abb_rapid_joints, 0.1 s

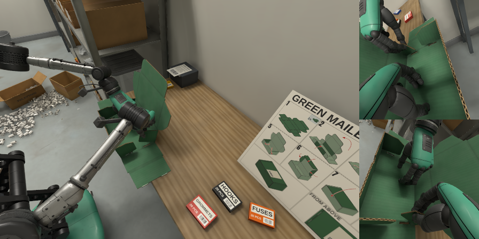R joints 43 29 -36 82 64 -69 -40, 558 -124 862, 6 -2 -100, 44 90 1, 0, tips 15 39 124, 23 50 124, 7 52 125, -10 42 56, -22 42 51. L joints 60 24 -69 71 81 -54 -40, 536 8 818, 0 1 -100, -27 96 1, 40, tips 15 -20 125, 24 -75 125, 6 -75 125, -10 -40 66, -21 -39 60. Torso joints 288. Base. Camera 419 -568 1394, 39 58 -72, 83 -56 1
T_ROB_R: MoveAbsJ [42.9,29.3,-36.0,82.2,63.9,-69.0,-40.0], vmax, fine, tool0;
T_ROB_R: g_MoveTo 0.0;
T_ROB_R: Set_thumb [14.9,38.9,124.0];
T_ROB_R: Set_index [23.2,50.3,124.1];
T_ROB_R: Set_middle [7.3,51.6,125.3];
T_ROB_R: Set_ring [-9.7,42.1,56.0];
T_ROB_R: Set_little [-22.0,41.7,50.7];
T_ROB_L: MoveAbsJ [59.8,23.7,-69.0,70.9,80.9,-54.2,-39.7], vmax, fine, tool0;
T_ROB_L: g_MoveTo 39.8;
T_ROB_L: Set_thumb [15.0,-19.8,124.8];
T_ROB_L: Set_index [23.7,-74.6,125.5];
T_ROB_L: Set_middle [6.4,-74.7,125.4];
T_ROB_L: Set_ring [-9.5,-39.8,65.9];
T_ROB_L: Set_little [-21.2,-39.2,59.5];
Set_torso [288.4];
Set_base [0.0,0.0,0.0];

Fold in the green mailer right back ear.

T_ROB_R: MoveAbsJ [39.2,30.2,-36.6,87.9,55.8,-64.7,-29.6], vmax, fine, tool0;
T_ROB_R: Set_thumb [19.2,68.0,110.5];
T_ROB_R: Set_index [19.9,38.2,117.9];
T_ROB_R: Set_middle [3.7,32.7,114.2];
T_ROB_R: Set_ring [-9.9,41.4,56.6];
T_ROB_R: Set_little [-21.4,40.9,51.1];
T_ROB_L: MoveAbsJ [59.1,23.1,-69.6,69.2,80.5,-53.8,-40.6], vmax, fine, tool0;
T_ROB_L: g_MoveTo 40.6;
T_ROB_L: Set_thumb [15.6,-19.4,124.3];
T_ROB_L: Set_index [22.9,-74.0,125.2];
T_ROB_L: Set_middle [6.6,-75.6,126.0];
T_ROB_L: Set_ring [-9.6,-39.8,65.5];
T_ROB_L: Set_little [-21.0,-39.2,59.5];
Set_base [-0.1,0.0,0.0];
